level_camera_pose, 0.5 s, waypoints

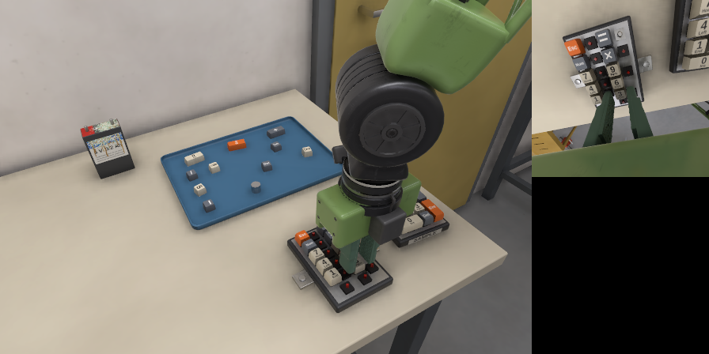R 100 423 311, 0 100 0, 89 0 46, 22. Base. Camera 452, -3 65 76, 100 5 0
R525606328500600500589500546022 B500500500

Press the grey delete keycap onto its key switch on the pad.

R503603371500600500594500535027
